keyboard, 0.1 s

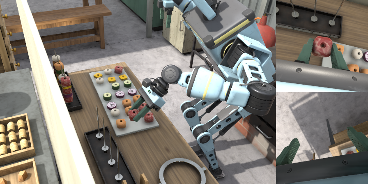R 159 612 1491, 0 100 0, 20 0 -98, 110. L 2 721 839, -66 71 -27, -38 0 92, 38. Base. Camera 848, 1 59 81, 100 -2 0

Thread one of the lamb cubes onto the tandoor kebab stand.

L> a1 r10 s22 x2
